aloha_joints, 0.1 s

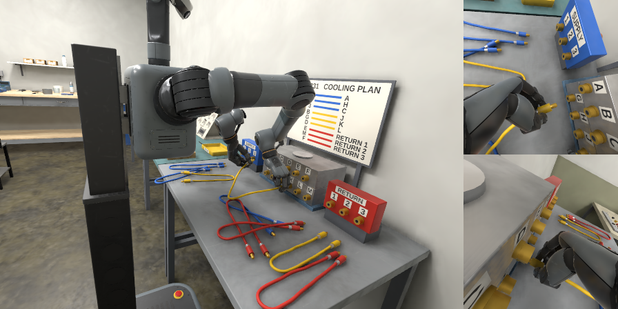R joints 95 26 -112 78 -94 81 -13, 538 -63 870, 21 9 -97, -2 -99 -10, 8, tips 17 36 122, 25 63 125, 6 60 124, -14 43 56. L joints 89 65 -102 127 -126 61 31, 463 92 932, 61 -55 -57, 4 -70 71, 7, tips 16 -37 122, 25 -62 124, 6 -58 124, -14 -43 57. Torso joints 685. Base. Camera -91 -737 1279, 46 83 -30, 88 -46 8
[1.550, 1.130, -1.777, 2.222, -2.205, 1.067, 0.548, 0.07, 0.016, -0.037, 0.122, 0.025, -0.062, 0.124, 0.006, -0.058, 0.124, -0.014, -0.043, 0.057, 1.666, 0.460, -1.955, 1.356, -1.643, 1.411, -0.234, 0.09, 0.017, 0.036, 0.122, 0.025, 0.063, 0.125, 0.006, 0.060, 0.124, -0.014, 0.043, 0.056, 0.685, 0.000, 0.000, 0.000]

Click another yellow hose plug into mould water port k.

[1.549, 1.132, -1.778, 2.219, -2.203, 1.063, 0.542, 0.00, 0.021, -0.065, 0.108, 0.023, -0.045, 0.118, 0.006, -0.044, 0.116, -0.013, -0.043, 0.057, 1.658, 0.465, -1.947, 1.332, -1.642, 1.395, -0.257, 0.00, 0.022, 0.065, 0.108, 0.023, 0.043, 0.117, 0.006, 0.048, 0.118, -0.013, 0.043, 0.056, 0.685, 0.000, 0.000, 0.001]
